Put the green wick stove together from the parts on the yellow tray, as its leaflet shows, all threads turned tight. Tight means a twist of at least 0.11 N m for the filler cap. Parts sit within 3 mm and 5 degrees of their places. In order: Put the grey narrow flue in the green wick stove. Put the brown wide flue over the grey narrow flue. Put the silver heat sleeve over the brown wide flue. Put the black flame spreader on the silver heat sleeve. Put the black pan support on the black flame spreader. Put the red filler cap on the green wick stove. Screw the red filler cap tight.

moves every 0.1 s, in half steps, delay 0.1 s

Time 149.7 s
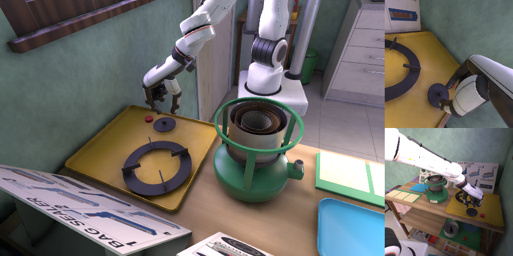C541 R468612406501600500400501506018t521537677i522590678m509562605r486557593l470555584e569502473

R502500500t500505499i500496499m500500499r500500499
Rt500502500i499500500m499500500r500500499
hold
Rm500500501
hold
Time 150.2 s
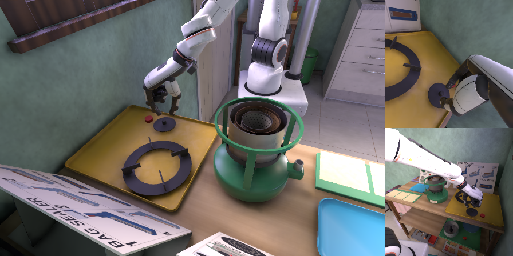C541 R468612406500600500400500506015t522541677i521591678m509562605r486557593l470555584e569502473

R502500498i501501500
Rm499500500
hold
hold
R491514502
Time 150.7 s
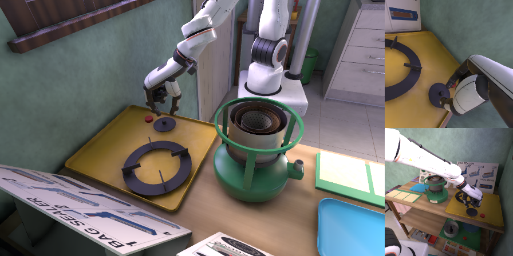C541 R468612406500600500400500506015t522541677i523592678m508562606r486557593l470555584e569502472

R483530505500498500500
R485540505
R493536503
R500520502
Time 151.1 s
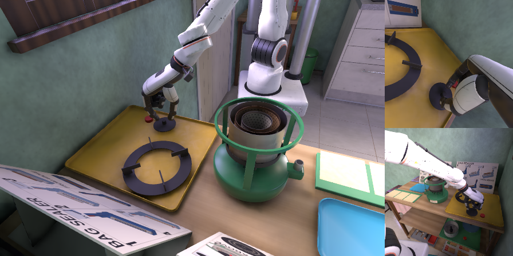C541 R466619406501600500400501505015t522541677i523592678m508562606r486557593l470555584e565503470

hold
hold
hold
R500500500
R500502500m499500500
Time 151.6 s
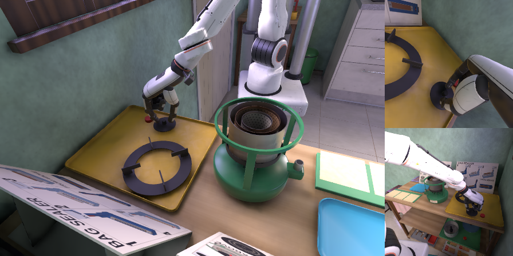C541 R466620406500600500400500505015t522541677i523592678m508562606r486557593l470555584e564503469

R500506500
R500506502
R500506502m499500500
R502506500i500501500
